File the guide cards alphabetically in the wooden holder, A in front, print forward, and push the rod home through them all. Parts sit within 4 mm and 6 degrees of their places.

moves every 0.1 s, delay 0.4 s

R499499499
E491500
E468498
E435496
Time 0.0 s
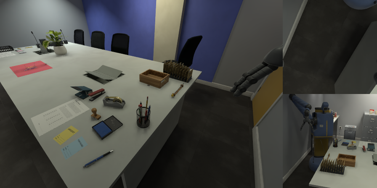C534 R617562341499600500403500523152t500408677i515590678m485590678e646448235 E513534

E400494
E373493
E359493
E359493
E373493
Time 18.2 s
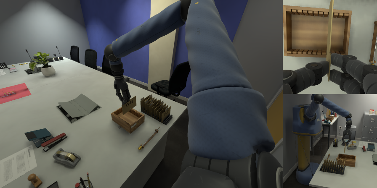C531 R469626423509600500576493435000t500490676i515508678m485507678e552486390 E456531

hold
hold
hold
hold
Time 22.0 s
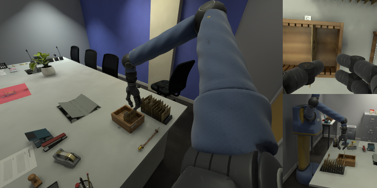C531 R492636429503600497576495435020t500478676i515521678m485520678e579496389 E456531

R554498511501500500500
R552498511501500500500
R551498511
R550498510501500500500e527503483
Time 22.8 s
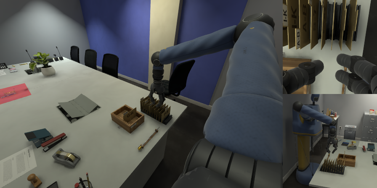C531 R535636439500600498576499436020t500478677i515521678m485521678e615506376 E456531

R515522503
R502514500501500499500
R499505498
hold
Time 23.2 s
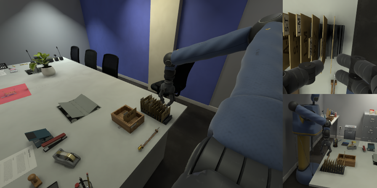C531 R553639443499600499577500436020t500478677i515521678m485521678e622507371 E456531

hold
R500505499t500503500i500498500m500499500
R499512499t500506500i500495500m500495500
R500514498
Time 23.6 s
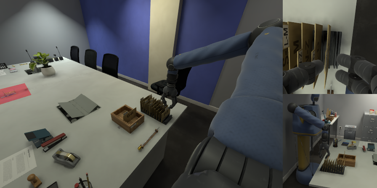C531 R556646444500600500577500436020t500478677i515521678m485521678e623510371 E456531

R500511498t500506500i500495500m500495500
R501508497t500506500i500495500m500495500
R501505497t500506500i500495500m500495500
R500502498t500506500i500495500m500495500
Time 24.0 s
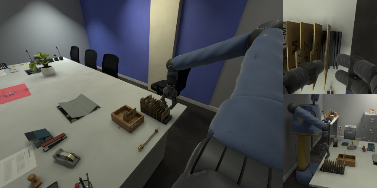C531 R556649444500600500577500436014t500482677i515518678m485519678e623512373 E456531

R499500499i500495500m500495500
R499499500t500500499i500495500m500495500
R499499500t500506497i500495498m500496498
R499498499t500518491i500488494m500488494
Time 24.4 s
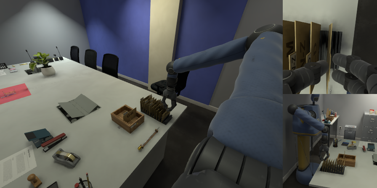C531 R556653443500600500577500436003t500488677i515513678m485514678e624514373 E456531

R499495499t500529484i500481490m500482490
R500485499t500530482i500479488m500479489
R500472499t500529483i500478489
R500456498
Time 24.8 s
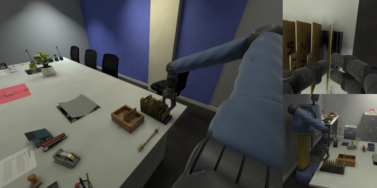C531 R556653444500600500577500436000t500489677i515510678m485510678e623515374 E456531

R499445497
R500440498
R499440499
R493443499500501499500
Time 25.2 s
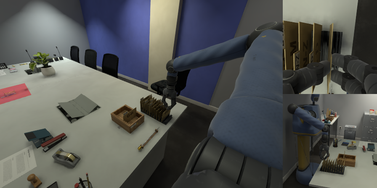C531 R556646444500600500577500436000t500492676i515510678m485510677e623508370 E456531

R484446499500501498500
R468459499
R453473499499500498500
R444487499
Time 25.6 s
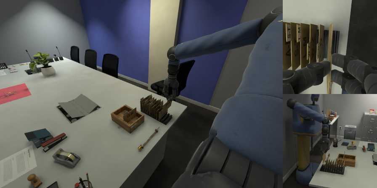C531 R556622444500600500577500436000t500492676i515510678m485510677e622495364 E456531

R441494500500500499500
R442498499500500499500
R442499498
R441498498500500500500
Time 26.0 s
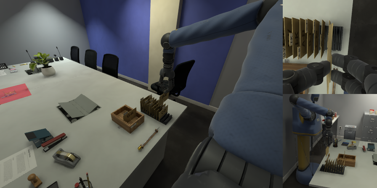C531 R544608444502600500576498435000t500492676i515510678m485510677e613487366 E456531

R441498499500500500500
R442498499
R442499499501500500500
R442498500501500500500
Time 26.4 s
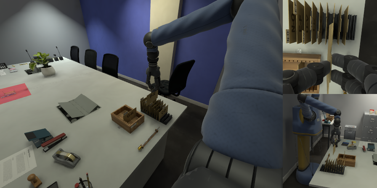C531 R520607444505600500576496435000t500492676i515510678m485510677e593481374 E456531

R442499499500500499500e451508517
R442502499e456517520
R445508499e460524522
R456523500e469530523
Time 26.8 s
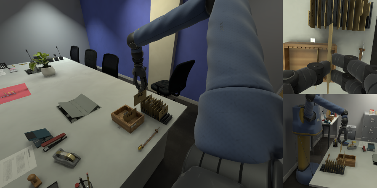C531 R493607444507600500576495435000t500492676i515510678m485510677e566477381 E456531

R470538499e476533522
R486546499e485531519
R496544499e492527516
R501534499e497521512
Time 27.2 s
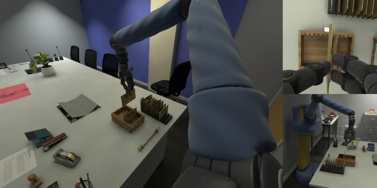C531 R472609444508600499576493435000t500492676i515510678m485510677e552482387 E456531

R502522498e498516508
R500509498e499510505
R500501498
hold
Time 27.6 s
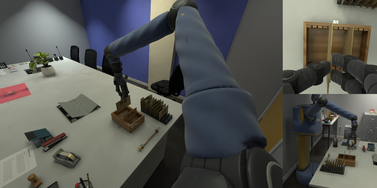C531 R464629444509600499575493435000t500492676i515510678m485510677e544495395 E456531

hold
R500502500
R499506500501500500500
R499508498
